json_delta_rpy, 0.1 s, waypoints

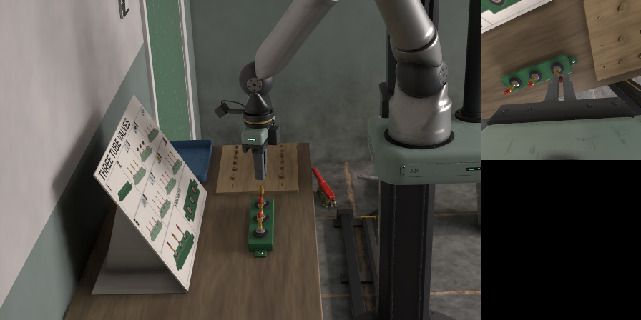R 201 -375 102, 0 0 -100, -97 25 0, 8. Base. Camera 1824 -294 893, -90 -7 -42, -5 100 -6

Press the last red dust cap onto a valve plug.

{"arm": {"position": {"x": 9.0, "y": -1.2, "z": 2.3}, "rotation": {"roll": 0.0, "pitch": -0.2, "yaw": 0.0}, "grip": 0.00}, "base": {"forward": -0.3, "left": 0.0, "turn_left": 0.0}}
